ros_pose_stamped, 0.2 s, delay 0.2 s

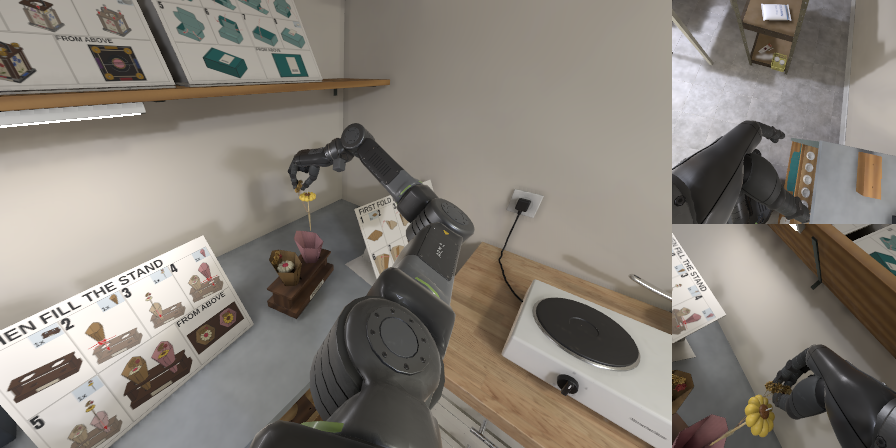R 285 -748 361, 40 -15 -90, 92 7 39, 5, tips 15 35 125, 24 54 126, 6 55 125, -10 41 61, -22 41 55. L 368 410 322, 50 -56 -66, -3 -77 64, 96, tips 15 12 123, 23 -104 125, 7 -106 126, -10 -41 66, -21 -39 60. Base. Head -76 31. Camera 10 -89 654, 20 -83 -52, -97 -24 0
right_pose: {position: {x: 0.2848, y: -0.7481, z: 0.3607}, orientation: {x: 0.676, y: 0.704, z: 0.085, w: 0.203}}
right_gripper: {position: 0.0050}
right_thumb: {thumb_x: 0.0152, thumb_y: 0.0348, thumb_z: 0.1249}
right_index: {index_x: 0.0245, index_y: 0.0545, index_z: 0.1261}
right_middle: {middle_x: 0.0058, middle_y: 0.0551, middle_z: 0.1251}
right_ring: {ring_x: -0.0100, ring_y: 0.0408, ring_z: 0.0611}
right_little: {little_x: -0.0218, little_y: 0.0406, little_z: 0.0553}
left_pose: {position: {x: 0.3682, y: 0.4102, z: 0.3216}, orientation: {x: 0.908, y: 0.074, z: 0.246, w: 0.330}}
left_gripper: {position: 0.0960}
left_thumb: {thumb_x: 0.0153, thumb_y: 0.0121, thumb_z: 0.1230}
left_index: {index_x: 0.0234, index_y: -0.1044, index_z: 0.1248}
left_middle: {middle_x: 0.0068, middle_y: -0.1064, middle_z: 0.1256}
left_ring: {ring_x: -0.0098, ring_y: -0.0406, ring_z: 0.0664}
left_little: {little_x: -0.0214, little_y: -0.0389, little_z: 0.0598}
base: {forward: 0.0000, left: 0.0000, turn_left: 0.000}
head: {pan: -1.330, tilt: 0.548}

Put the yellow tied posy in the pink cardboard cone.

right_pose: {position: {x: 0.2848, y: -0.7478, z: 0.3464}, orientation: {x: 0.695, y: 0.682, z: 0.082, w: 0.211}}
right_gripper: {position: 0.0000}
right_thumb: {thumb_x: 0.0166, thumb_y: 0.0413, thumb_z: 0.1231}
right_index: {index_x: 0.0235, index_y: 0.0506, index_z: 0.1248}
right_middle: {middle_x: 0.0057, middle_y: 0.0533, middle_z: 0.1243}
right_ring: {ring_x: -0.0101, ring_y: 0.0410, ring_z: 0.0610}
right_little: {little_x: -0.0214, little_y: 0.0406, little_z: 0.0553}
left_pose: {position: {x: 0.3676, y: 0.4109, z: 0.3216}, orientation: {x: 0.908, y: 0.074, z: 0.246, w: 0.330}}
left_thumb: {thumb_x: 0.0154, thumb_y: 0.0118, thumb_z: 0.1233}
left_index: {index_x: 0.0239, index_y: -0.1057, index_z: 0.1243}
left_middle: {middle_x: 0.0068, middle_y: -0.1065, middle_z: 0.1256}
left_ring: {ring_x: -0.0098, ring_y: -0.0406, ring_z: 0.0659}
left_little: {little_x: -0.0214, little_y: -0.0389, little_z: 0.0596}
base: {forward: 0.0000, left: 0.0001, turn_left: 0.000}
